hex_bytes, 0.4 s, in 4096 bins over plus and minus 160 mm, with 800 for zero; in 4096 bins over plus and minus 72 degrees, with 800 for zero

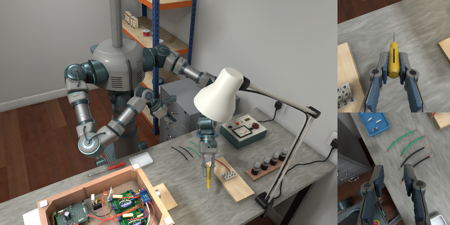R 49 827 986, 63 77 5, 7 1 -100, 32. L 195 868 705, 1 67 -74, -100 -1 -3, 15. Base. Camera 981, 2 61 79, 100 -3 0

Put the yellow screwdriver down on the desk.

8017FD7F8800800800AB36567E98C580C8077EBFFF800800800
